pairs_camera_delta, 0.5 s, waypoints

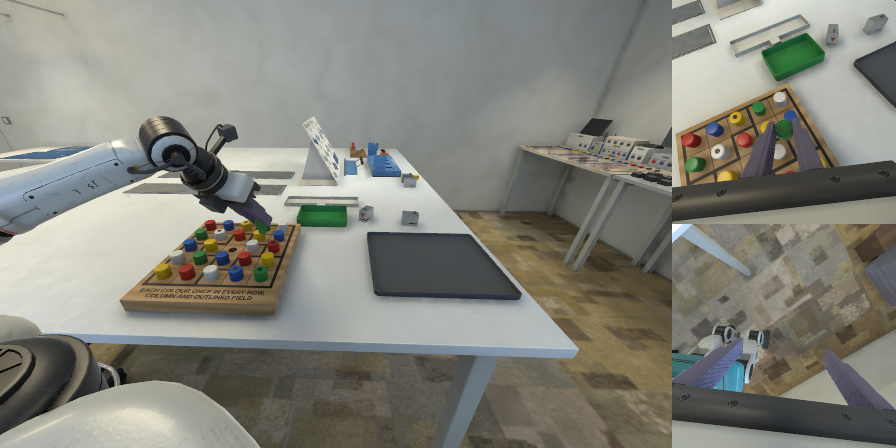R 422 157 -82, 0 89 46, 71 33 -62, 128. L -179 -12 588, 24 40 88, 93 17 -33, 26. Base. Head 45 28. Camera 376, 0 -89 -46

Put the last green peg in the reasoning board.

R: position x=+0 y=+0 z=+0 | L: position x=-77 y=+17 z=-4 rotation rx=+0.1 ry=-3.2 rz=-1.4 grip=-9 | base forward=+0 left=+0 turn_left=+0.0
